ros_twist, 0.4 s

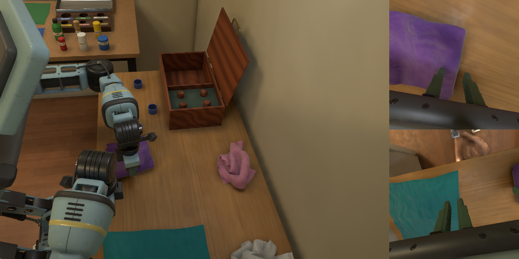R 425 -210 179, -1 0 -100, 1 100 0, 13. L 487 17 43, -1 6 -100, 13 -99 -6, 36. Base. Camera 522 -625 959, 18 64 -74, 98 -20 7

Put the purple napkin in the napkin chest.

right_twist: {linear: {x: 0.000, y: 0.000, z: 0.000}, angular: {x: 0.00, y: 0.00, z: 0.00}}
right_gripper: {position: 0.013}
left_twist: {linear: {x: -0.001, y: 0.009, z: -0.067}, angular: {x: 0.00, y: 0.00, z: 0.00}}
left_gripper: {position: 0.036}
cmd_vel: {linear: {x: 0.000, y: 0.000}, angular: {z: 0.000}}
